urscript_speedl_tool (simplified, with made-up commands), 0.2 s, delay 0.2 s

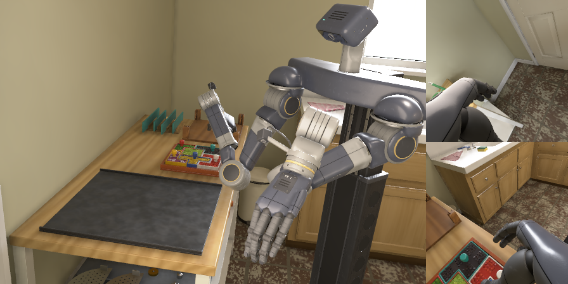R 62 541 1649, -28 74 61, 96 16 24, 64, tips 15 8 124, 24 87 125, 6 86 125, -9 40 62, -21 38 59. L 137 441 689, 0 100 0, 63 0 78, 96, tips 15 12 123, 21 -106 124, 4 -106 125, -13 -107 122, -28 -104 102. Base. Camera 721, 2 34 94, 100 -7 0

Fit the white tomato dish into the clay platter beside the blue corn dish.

right: speedl(in_tool([-0.001, -0.002, -0.001, 0.00, 0.00, 0.00]), a=5)
right: rq_move(85)
right: set_thumb([0.000, 0.000, 0.000])
right: set_index([0.000, 0.000, 0.000])
right: set_middle([0.000, 0.000, 0.000])
right: set_ring([0.001, 0.000, 0.008])
right: set_little([0.000, 0.000, 0.000])
left: speedl(in_tool([0.000, 0.000, 0.000, 0.00, 0.00, 0.00]), a=5)
left: rq_move(0)
left: set_thumb([0.000, 0.000, 0.000])
left: set_index([0.000, 0.000, 0.000])
left: set_middle([0.000, 0.000, 0.000])
left: set_ring([0.000, 0.000, 0.000])
left: set_little([0.000, 0.000, 0.000])
set_base([0.000, 0.000, 0.00])
